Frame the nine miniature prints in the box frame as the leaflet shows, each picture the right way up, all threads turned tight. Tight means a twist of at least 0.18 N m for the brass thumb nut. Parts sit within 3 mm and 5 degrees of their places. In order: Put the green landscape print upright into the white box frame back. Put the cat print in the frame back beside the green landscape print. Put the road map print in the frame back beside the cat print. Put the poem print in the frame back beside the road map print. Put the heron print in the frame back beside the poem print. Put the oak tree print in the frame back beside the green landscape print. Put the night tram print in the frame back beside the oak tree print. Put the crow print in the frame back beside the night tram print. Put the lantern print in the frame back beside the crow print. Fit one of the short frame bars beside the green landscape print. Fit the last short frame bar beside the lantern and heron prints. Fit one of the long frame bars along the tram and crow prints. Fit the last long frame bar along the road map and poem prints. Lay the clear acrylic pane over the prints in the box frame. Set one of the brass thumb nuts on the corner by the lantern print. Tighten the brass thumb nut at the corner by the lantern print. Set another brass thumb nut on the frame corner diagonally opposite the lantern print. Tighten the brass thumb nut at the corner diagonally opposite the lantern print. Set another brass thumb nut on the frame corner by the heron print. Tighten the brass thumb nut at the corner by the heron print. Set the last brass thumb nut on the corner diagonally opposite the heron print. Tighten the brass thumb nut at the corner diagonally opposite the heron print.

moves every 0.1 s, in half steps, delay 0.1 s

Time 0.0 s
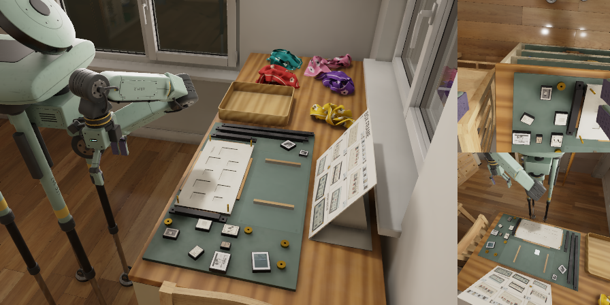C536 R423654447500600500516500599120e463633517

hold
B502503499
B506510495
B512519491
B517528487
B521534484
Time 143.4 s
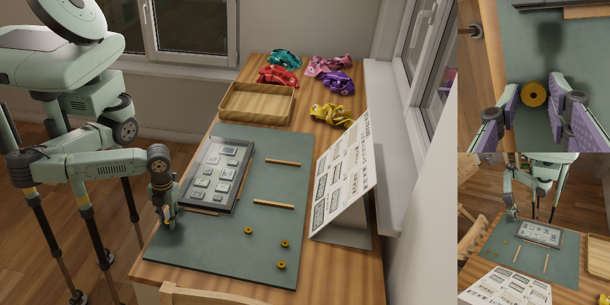C536 R452720463500600500595500470027e362658452

hold
hold
hold
R500500500500500500490
hold
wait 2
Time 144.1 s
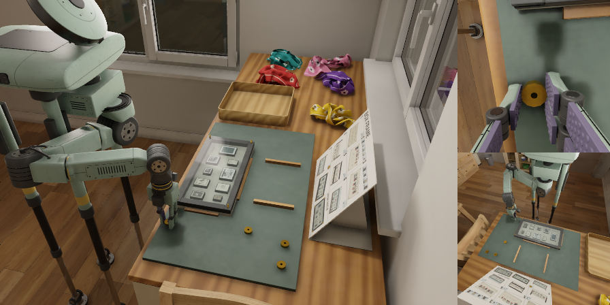C536 R452720463500600500595500470023e362658452

hold
R500480500
R500456500
R500424500
R502406504500494500500
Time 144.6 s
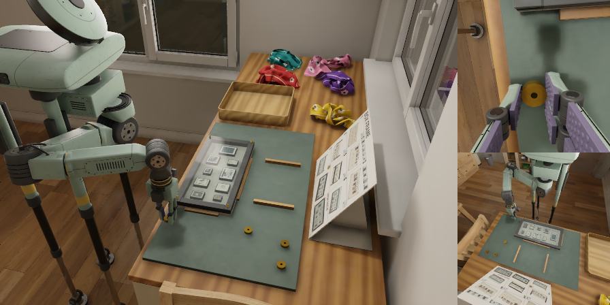C536 R452715463500600500595500470023e362656453

R503414514500466500500
R506440526501434502500
R508470536501410502500
R510490541501398502500e529518481
R511500543501392502500e523500488
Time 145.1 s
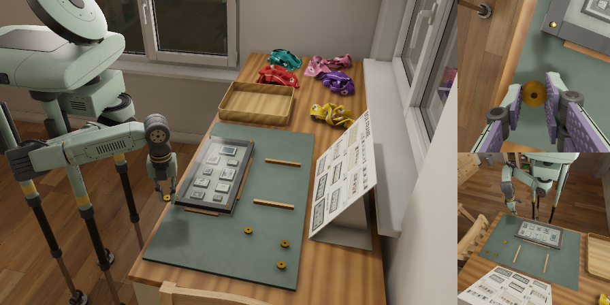C536 R453698469500600500598500519023e365652452

R513500542500392500500e527506487
R511500543500390500500e525494492
R511502543502390499500e528502490
R510500539500398500500e533516484
R511502537502404499500e541536479
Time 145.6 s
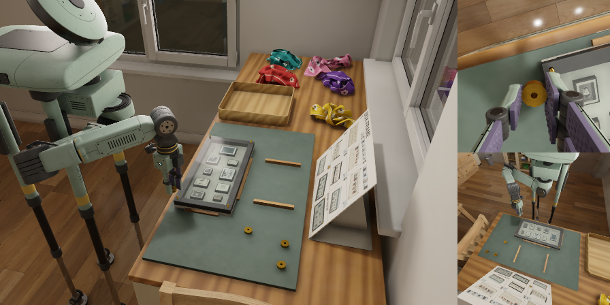C536 R456698480500600500540500592023e372652449

R508506525500432500500
R504510516500460500500
R501508508500482500500
R500506504500490500500
hold
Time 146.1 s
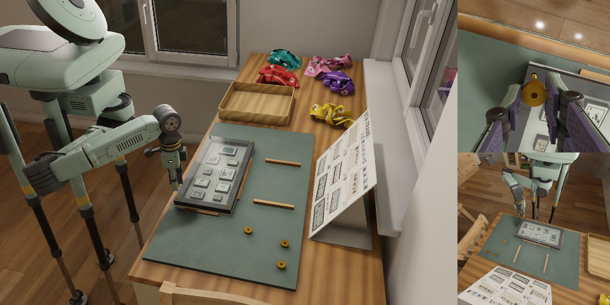C536 R457700485500600500496500600023e378659446

R500502500500498500500
hold
hold
hold
R500512500500486500500
R502526499500470500500
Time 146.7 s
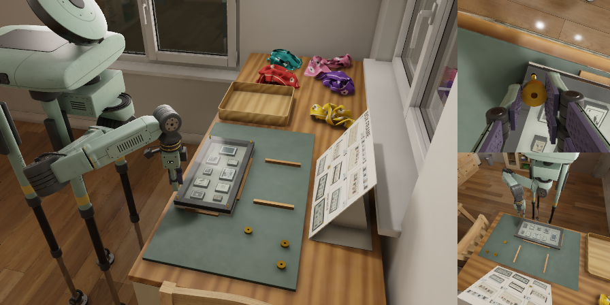C536 R457701485500600500494500600023e378659445

R502536499500460500500
R502536499500462500500
R500530500500474500500
R500522500500488500500
R500516500
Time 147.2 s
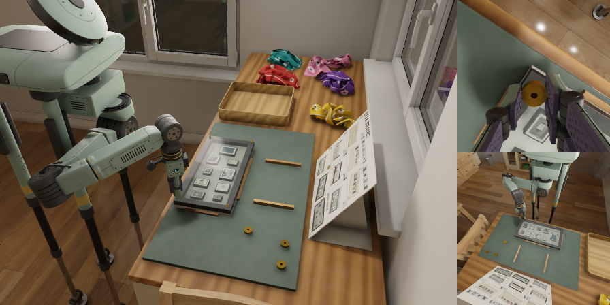C536 R458709485500600500467500594023e380668444

R500514500
R500508500
hold
hold
R500502500500548500500e491476504
R500502500500596500500
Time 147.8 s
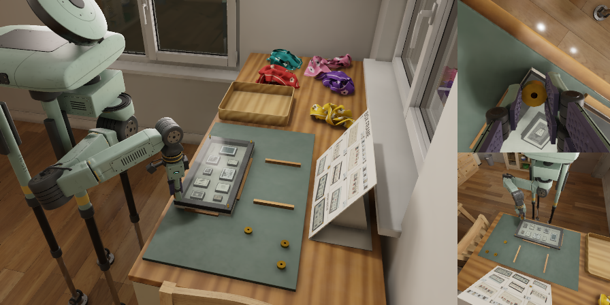C536 R458711485500600500466500594023e379670444

R500502500500620500500
R500502500500622500500
R500502500500622500500
R500502500500620500500e489446515
R500502500500618500500
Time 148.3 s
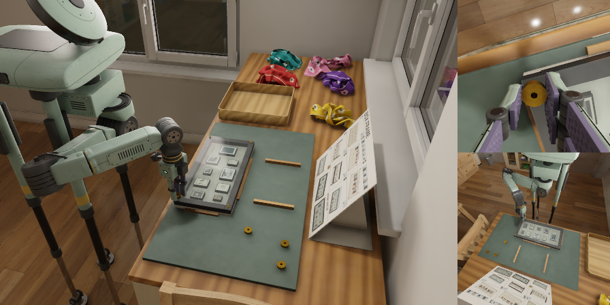C536 R457711485500600500559500581023e376659446

R500502500500620500500
R500502500500622500500
R502502499500618500500
R502502499500622500500e497478508
R502502499500620500500e499504498
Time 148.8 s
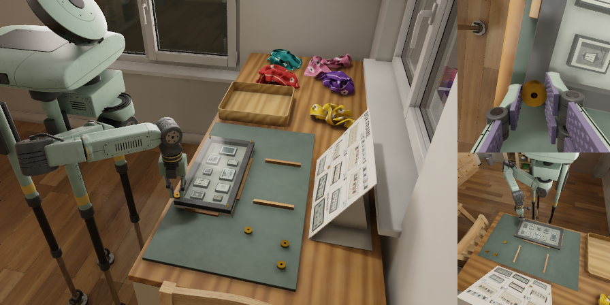C536 R457711485500600500599500488023e374645451

R502502499500622500500e499504498
R502502499500622500500e502500499
R502502499500622500500e501494502
R502502499500620500500e500508496
R502502499500620500500e499504498
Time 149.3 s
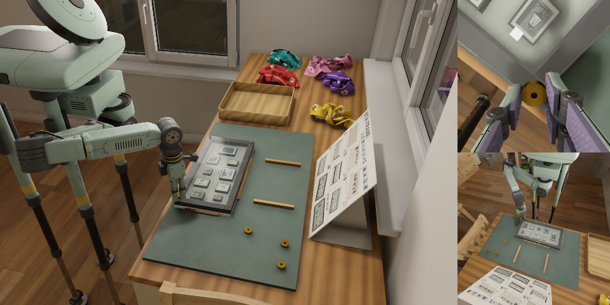C536 R457711485500600500536500407023e374644451

R502502499500622500500e500508496
R502502499500622500500e501494502
R501502497500620500500e499502498
R501502497499620498500e497506499
R501502497500620500500e499506498
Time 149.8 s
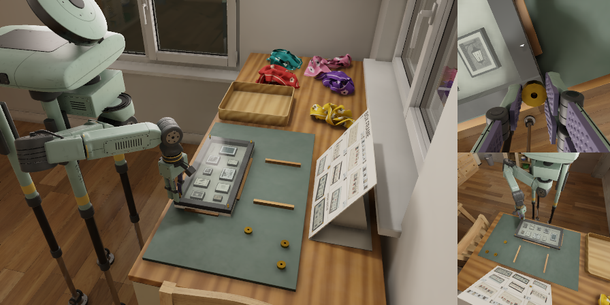C536 R457711485500600500435500424023e374644451

R501502497500620500500e500500500
R501502497500620500500e501496502
R501502497500620500500e501496502
R499502498500616500500e501500502
R499502498500598500500
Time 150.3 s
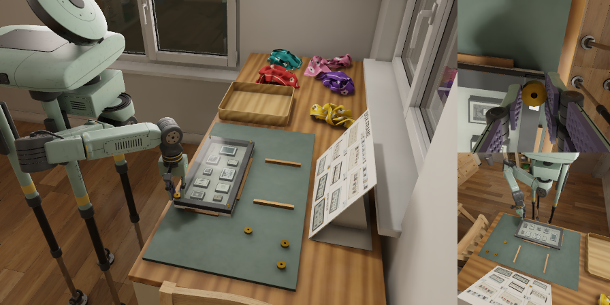C536 R457711485500600500402500521023e374644451

R499502498500578500510
R499502498498546501509
hold
R500500500500502500500
R500500500502492499500e498514494
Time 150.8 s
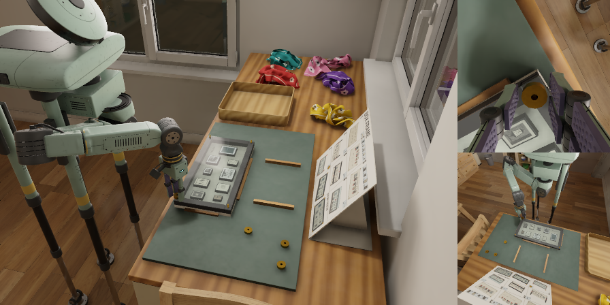C536 R457712485500600499429500570032e374640453

R500500500500452500500e503532486
R500500500500408500500
R500500500500384500500
R500500500500378500500
R500500500500378500500
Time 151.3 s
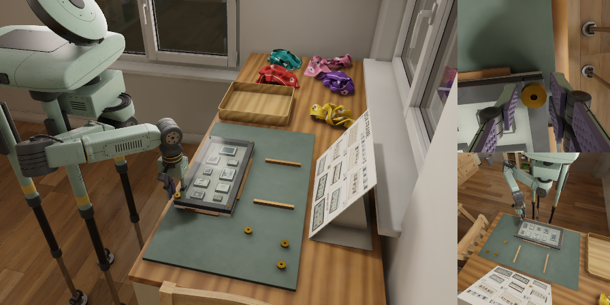C536 R457711485500600500403500524032e374648450

R500500500498380501500e512554482
R500500500498380501500
R501500502500376500500
R500502500500380500500e506530493
R500502500500380500500e502506499
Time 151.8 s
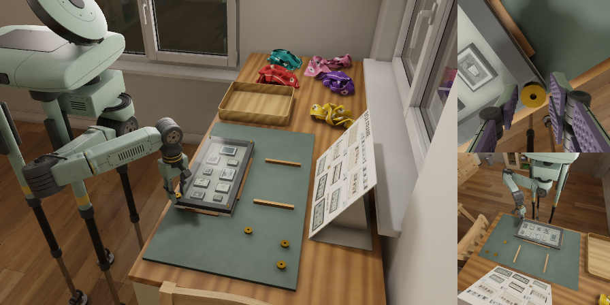C536 R457711485500600500434500425032e377662446

R500500500500378500500
R500500500500378500500e500500500
R500500500500380500500
R498500501498378501500e501488502
R501500502500378500500e502500499
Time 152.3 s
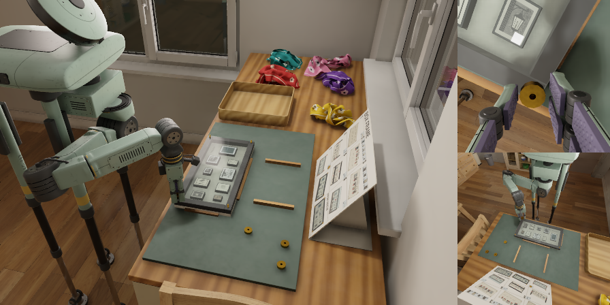C536 R457711485500600500534500406032e377664445

R500500500500378500500e498494501
R500500500500380500500e497502499
R499500498500378500500e500502500
R500500500500378500500e500500500
R500500500500378500500e500500500
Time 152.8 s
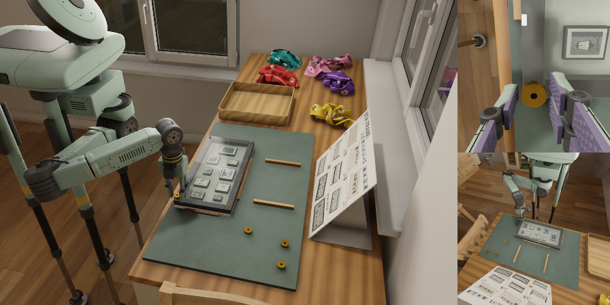C536 R457711485500600500599500487032e377664445

R500500500500380500500e496490502
R500500500500380500500e502504499
R500500500500380500500e498494501
R500500500500380500500e502504499
R500500500500400500500
